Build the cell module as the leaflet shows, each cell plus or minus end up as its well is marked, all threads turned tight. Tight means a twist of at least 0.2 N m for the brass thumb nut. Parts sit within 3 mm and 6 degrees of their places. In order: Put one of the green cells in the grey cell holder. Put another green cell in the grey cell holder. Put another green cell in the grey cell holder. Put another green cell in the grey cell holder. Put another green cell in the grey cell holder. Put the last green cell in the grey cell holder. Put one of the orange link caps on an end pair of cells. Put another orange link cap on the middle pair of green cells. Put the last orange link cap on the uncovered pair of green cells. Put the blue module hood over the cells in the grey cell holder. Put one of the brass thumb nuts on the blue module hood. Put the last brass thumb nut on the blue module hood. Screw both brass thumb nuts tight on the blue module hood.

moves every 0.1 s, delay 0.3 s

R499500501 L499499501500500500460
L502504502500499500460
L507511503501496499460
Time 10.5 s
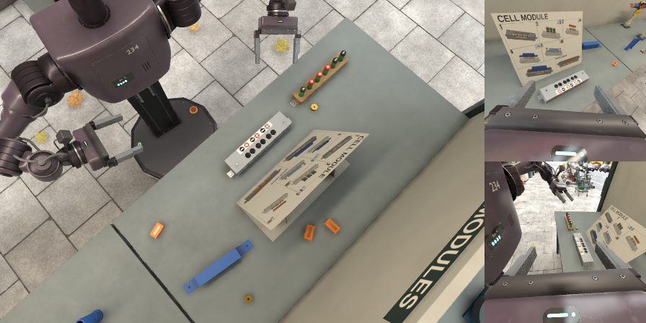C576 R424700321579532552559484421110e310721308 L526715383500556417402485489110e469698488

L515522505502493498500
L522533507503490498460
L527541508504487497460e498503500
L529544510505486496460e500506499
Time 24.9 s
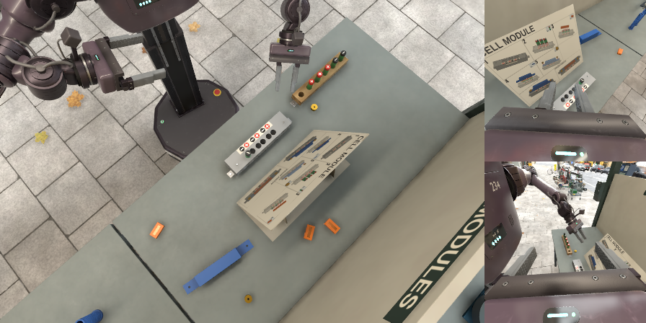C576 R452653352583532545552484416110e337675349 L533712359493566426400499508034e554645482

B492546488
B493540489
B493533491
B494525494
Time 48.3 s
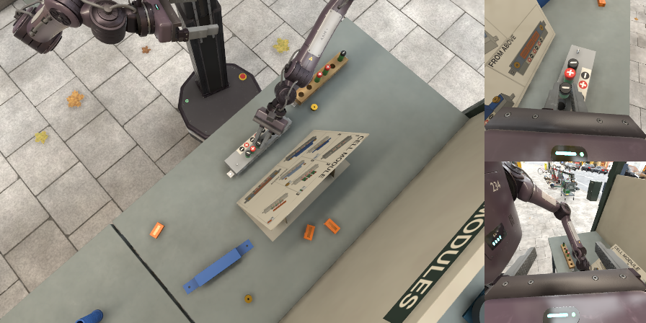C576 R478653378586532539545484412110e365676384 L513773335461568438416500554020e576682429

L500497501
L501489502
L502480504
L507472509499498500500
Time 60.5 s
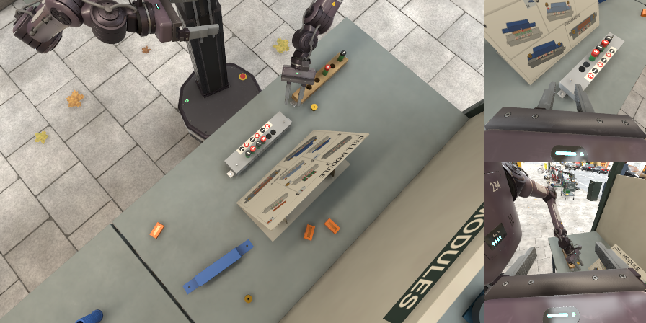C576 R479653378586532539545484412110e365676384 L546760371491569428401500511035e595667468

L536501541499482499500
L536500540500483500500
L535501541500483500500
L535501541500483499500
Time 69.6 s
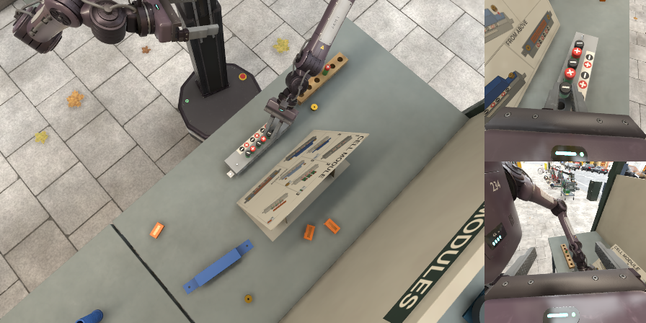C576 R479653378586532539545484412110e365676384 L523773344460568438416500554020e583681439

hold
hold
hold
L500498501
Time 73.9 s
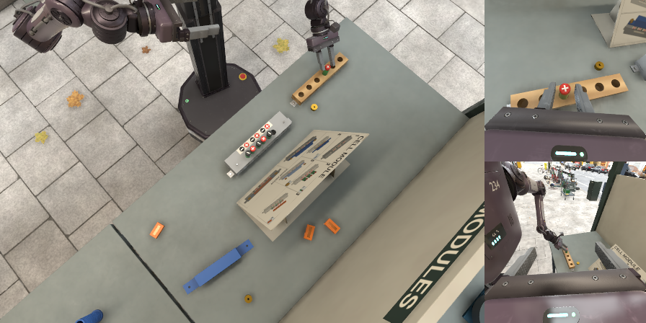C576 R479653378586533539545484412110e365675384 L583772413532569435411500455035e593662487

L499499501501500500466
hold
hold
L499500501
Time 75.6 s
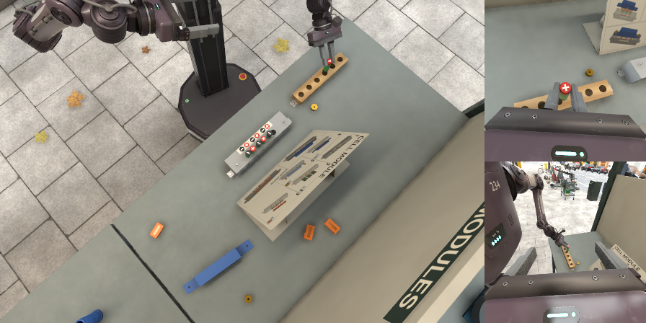C576 R479653378586532539545484412110e365676384 L580759409528569433408501461020e594653492

L464499460499519501500
L464499461500519500500
L465498461500518500500
L464498461500518500500e502514468
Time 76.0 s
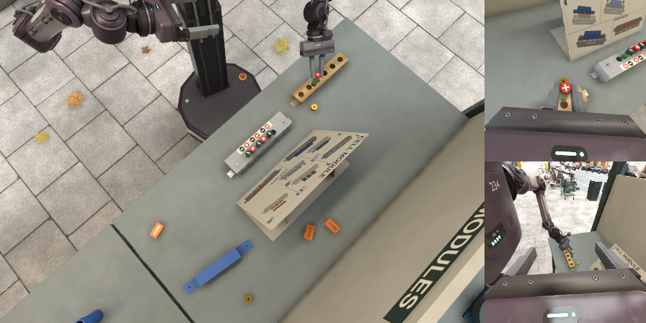C576 R479653378586533539545484412110e365675384 L566756392510569428401500486020e595657488

L464499462500518500500e501513464
L465499462500518500500
L466498463500518500500
L466498463500518500500
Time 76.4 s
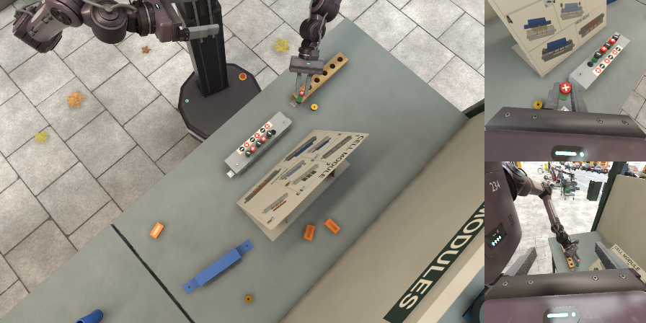C576 R479653378586533538545484412110e365676384 L550756374490569428401500514020e595664476

L467500465500518500500
L472503471500515500500
L480506479500510500500
L489506489500506500500
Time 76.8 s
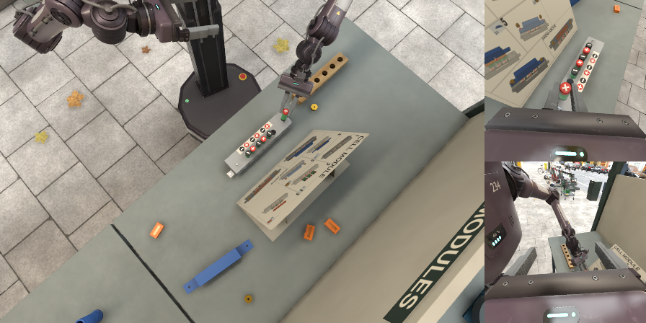C576 R479653378586533538545484412110e365676383 L535756356470569434409500541020e594669459

L495506497
L499508501
L501509502499500500500
hold
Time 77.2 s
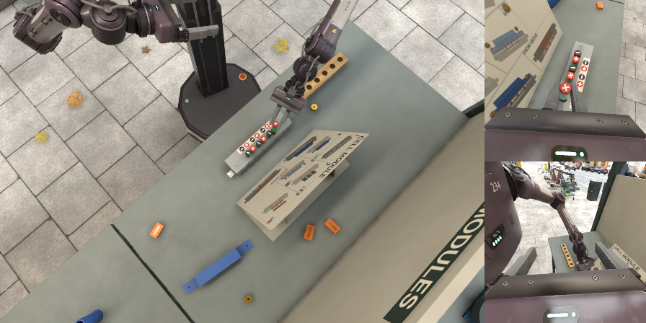C576 R479653378586532539545484412110e365676384 L527759348461569439416500554020e590673447

L500501501
hold
hold
hold
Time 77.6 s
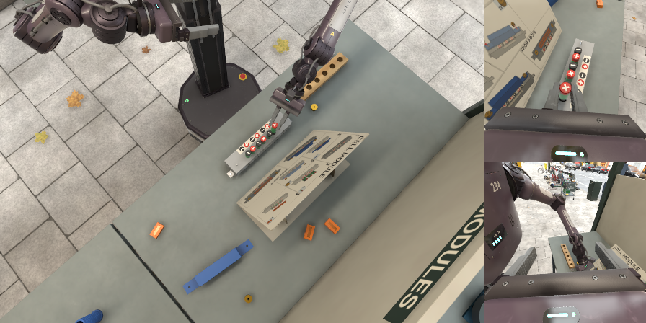C576 R479653378586532539545484412110e365676384 L528762348461569439416500554020e589675446

hold
L501498502
hold
L501499501
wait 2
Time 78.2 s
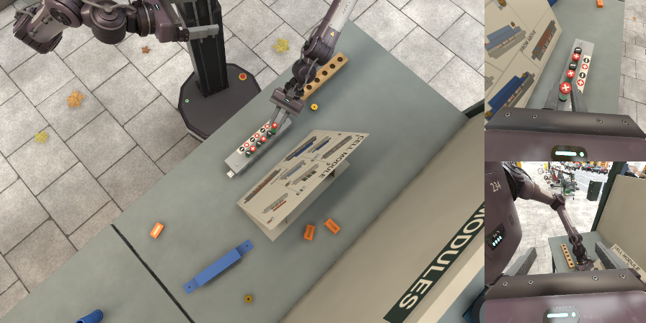C576 R479653378586532539545484412110e365676384 L527762348461569439416500554020e589675446

hold
L500501501
L500503501
L500506502
L499509502
L500515501
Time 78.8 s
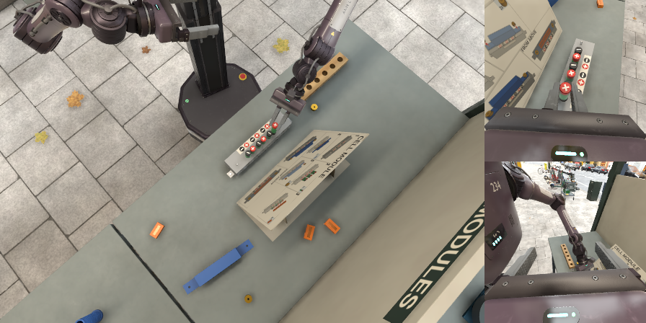C576 R479653378586532539545484412110e365676384 L528762348461569439416500554020e589675446

L500519501
L500517501
L500514501
L500507501
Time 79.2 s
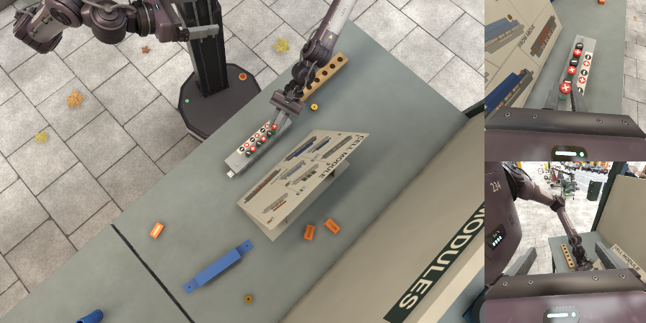C576 R479653378586532539545484412110e365676384 L528767348461569439416500554020e587677445

hold
hold
hold
L500501502501500500515
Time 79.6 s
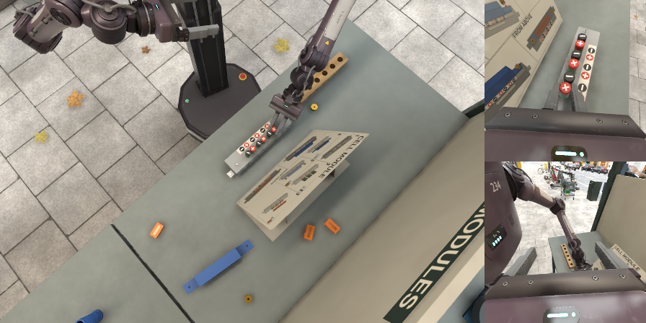C576 R479653378586532539545484412110e365676384 L528773348461568439416500554020e585680444

hold
L500501502
hold
hold
hold
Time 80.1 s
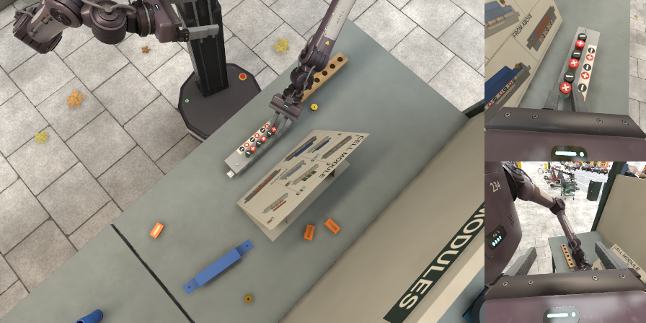C576 R479653378586532539545484412110e365676384 L528773348461569439416500554020e585680444

L500495501
L501487501
L503476501500499500512e509486502
L505464503501497500500
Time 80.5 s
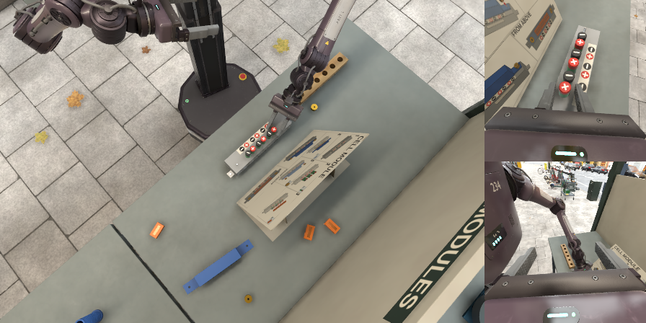C576 R479653378586532539545484412110e365676384 L528774348461569439416500554035e585680443

L511457506502494500500
L519454509503491501500
L524454511504489501500
L526454512505488501500
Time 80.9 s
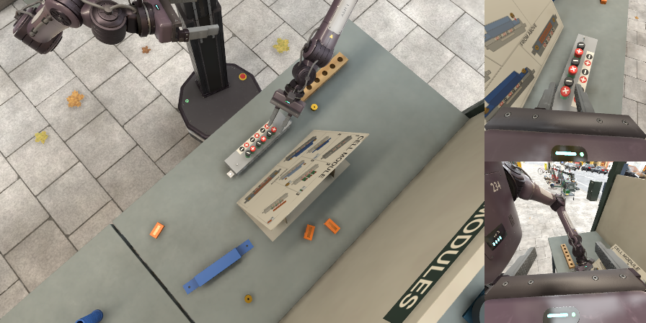C576 R479653378586532539545484412110e365676384 L529763348462569439414499552035e589674446

L527454512505487502500
L528455512505486502500
L527456512505486501500
L527455512505487501500
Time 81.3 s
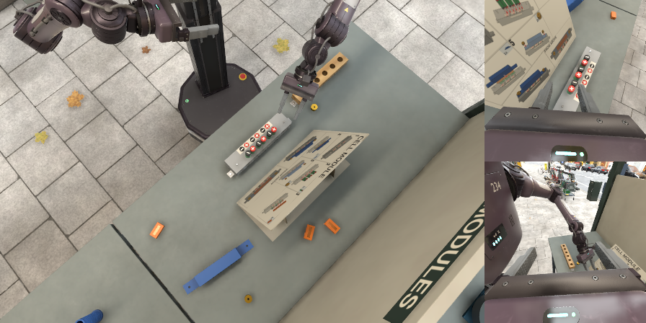C576 R479653378586532539545484412110e365676384 L539743353471573437407496537047e596663456

L527456512505487501500
L525458511505487501500
L521465510505489501500
L515476507504493501500e501488501
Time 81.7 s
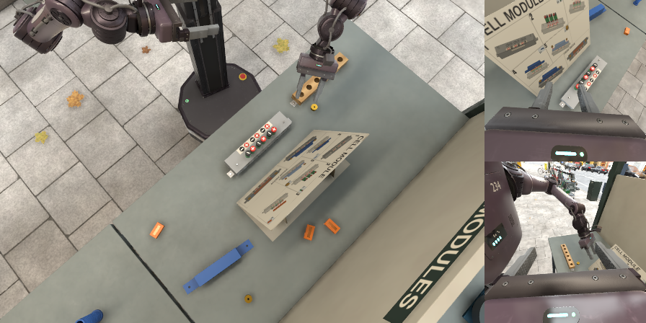C576 R479653378586532539545484412110e365676384 L551723358483576438402491516047e599653466

L508486504502496501500
hold
L500499501
hold
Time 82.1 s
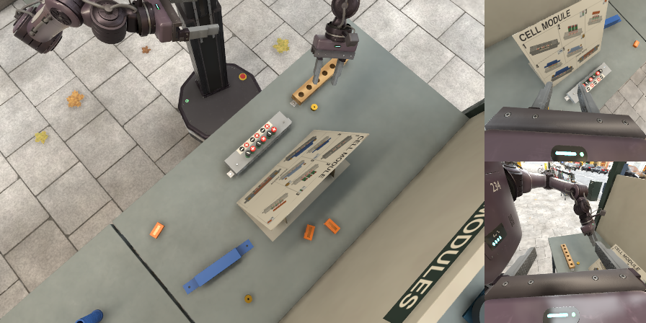C576 R479653378586532539545484412110e365676384 L560709362491580441401490501047e599647470

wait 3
L499500501
hold
L499499501
hold
L499499501
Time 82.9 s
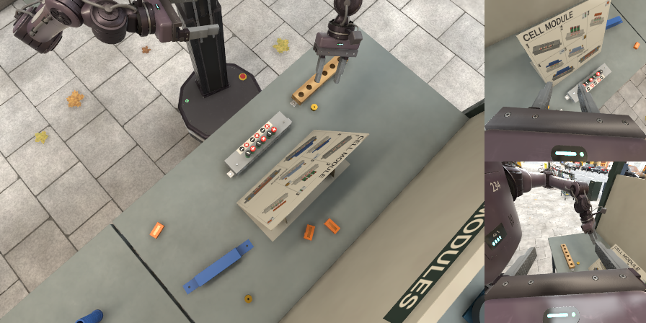C576 R479653378586533539545484412110e365676384 L561707362492581441401489498047e599646470

hold
B504498498
B510495494
B518492490
B524488486
B531485482
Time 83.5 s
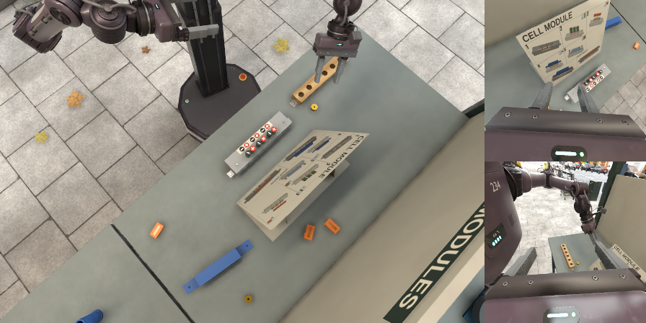C576 R479653378586533538545484412110e365676383 L561706362492580441401489499047e599646469

B536482479
B541480476
B544478474
B547477472
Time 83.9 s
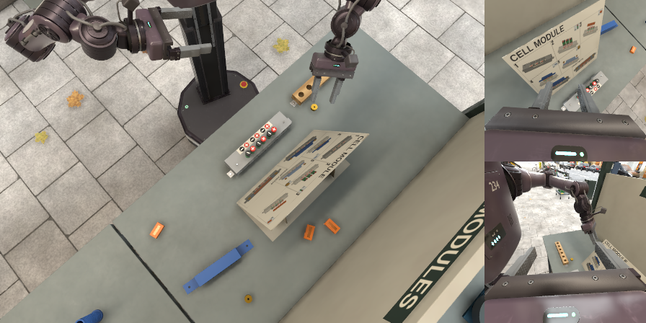C576 R475653363588533534540484410110e362675376 L556707343489581442401489504047e600646452

B549475471
B550473470
B549472469
B547473469
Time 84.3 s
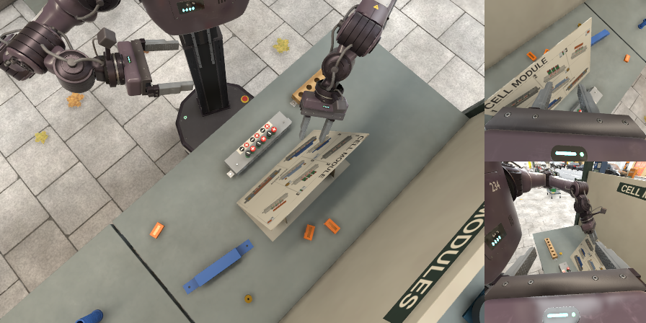C576 R467653341591533527533484407110e355676363 L546706315484580443401489512047e598646420

B546474471
B543477475
B539481478
B532486482
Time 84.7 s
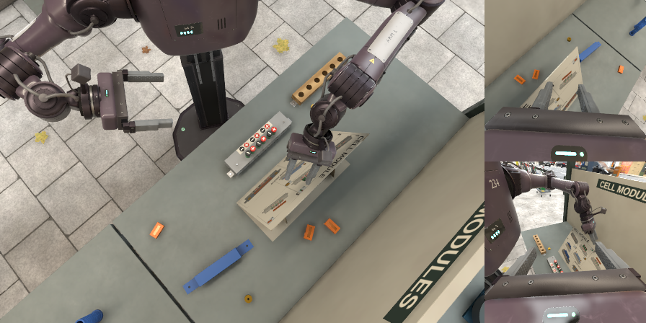C576 R456653317593533518524484404110e346676351 L532707283479580444403489521047e592647376

B525490487
B519493490
B514495492
B508497494
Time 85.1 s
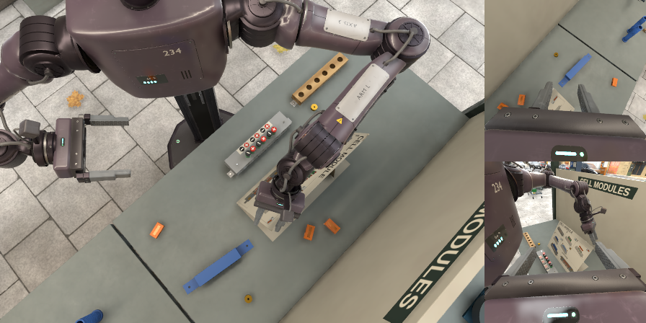C576 R442654297594532512517485403110e337676338 L516707258475581447405489528047e587646355

hold
hold
hold
hold
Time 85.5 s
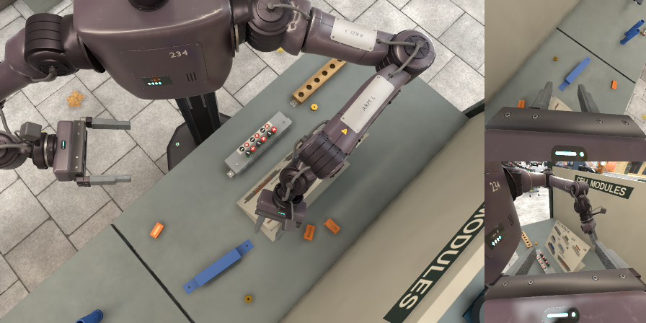C576 R441654293594532510515485402110e335676334 L514707252474581447405489530047e584646344

hold
hold
hold
hold
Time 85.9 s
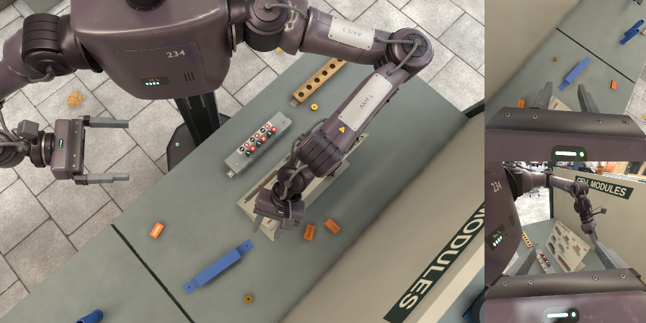C576 R441653295594533510516484403110e335676334 L514706254474580446405489529047e584646344

hold
hold
R501499503 L508504501501498500500
L516511498502495500500
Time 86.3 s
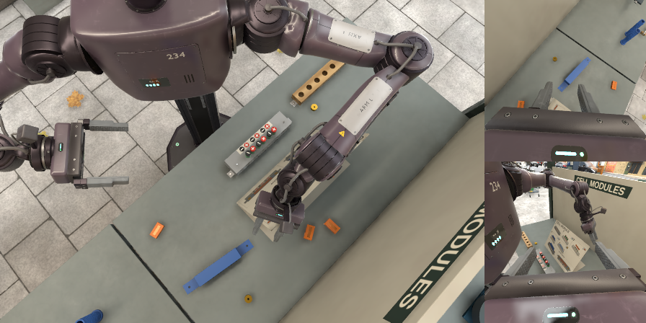C576 R441654293594532510515484402110e334676334 L514707253474581447405489529047e584646343

L526520495503491500500
L536526493504488500500
L541530493505486500500
L544532493505485499500
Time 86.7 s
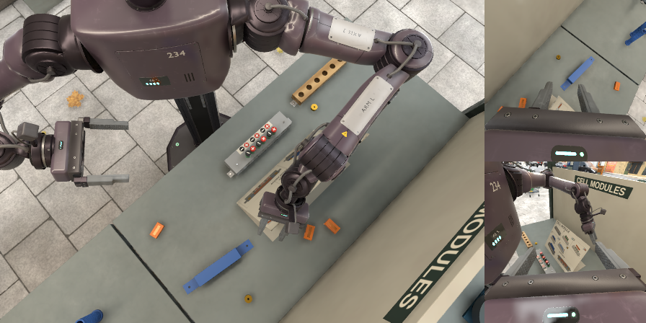C576 R441653294594533510515484402110e334676334 L519710252477582447404488524047e584647344

L544532493505485499500
L543532493505485500500
L543532494505485500500
L542532496506485499500
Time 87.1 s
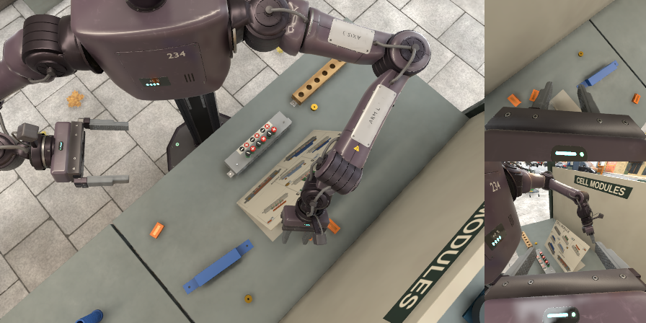C576 R441653293594533510515484402110e334676334 L535722249487585450401488505047e584649346

L538533502506485499500
L532534508506484499500
L528535515506483499500e496507491
L525536519506483499500
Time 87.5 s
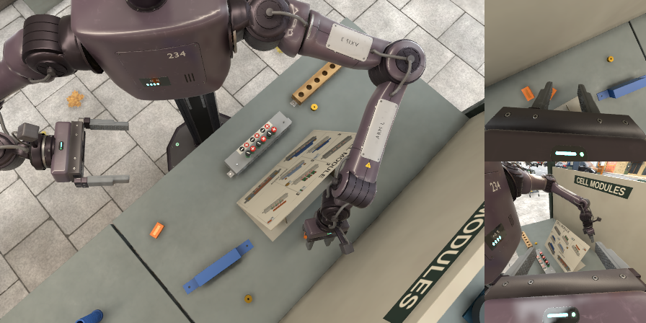C576 R441653293594533510515484402110e334676334 L557739246500590457403489478047e583652343

L524536521506483499500
L523538522506482499500
L522535520506483499500
L520532519505485500500
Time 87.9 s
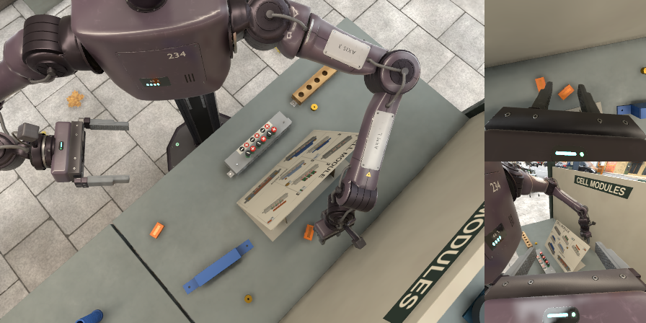C576 R441653293594533510515484402110e334676334 L568753252509593466411492456047e582656340

L515524515504489500500
L509515511503493500500
L504506506501496499500
hold
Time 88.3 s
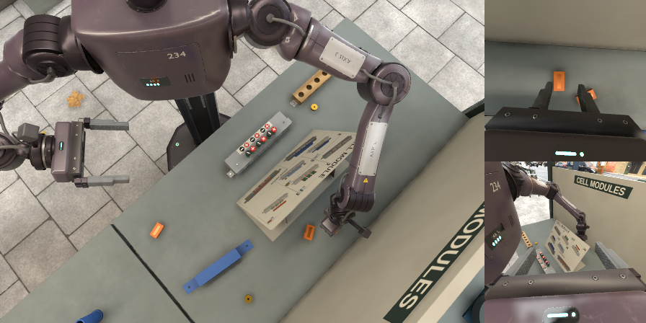C576 R441653293594533510515484402110e334676334 L579771261517596479427498432047e580661338

hold
hold
hold
hold
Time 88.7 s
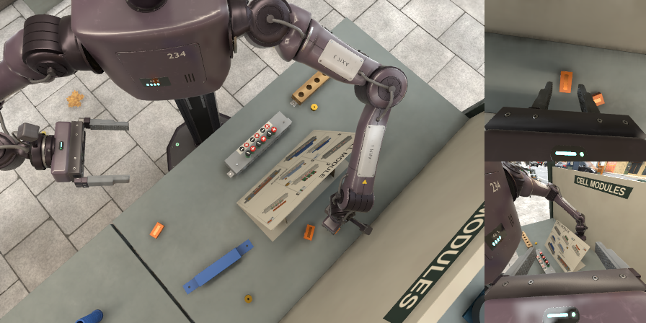C576 R441653293594533510515484402110e334676334 L581774263519596482430500428047e579663337

L500499500
hold
hold
L499499501
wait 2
L500514500
L501528499
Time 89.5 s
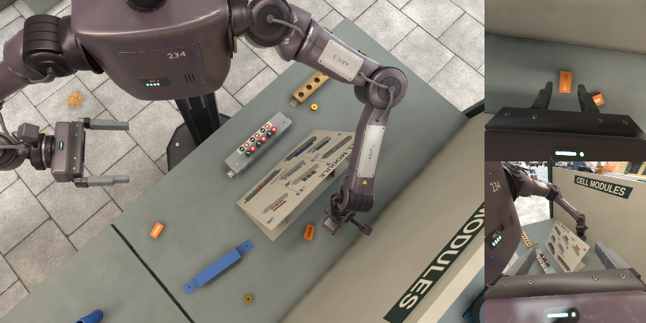C576 R441653293594533510515484402110e334676334 L581774263519596482430500429047e579663336

R499500501 L501529499
L501523499
L500514500
L500506501500500500500
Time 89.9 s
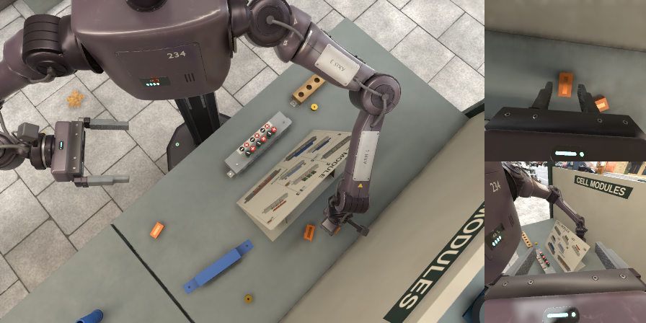C576 R441653293594533510515484402110e334676334 L581782262519596482430500429047e576667334

L500501501
hold
hold
L500499501500500500460
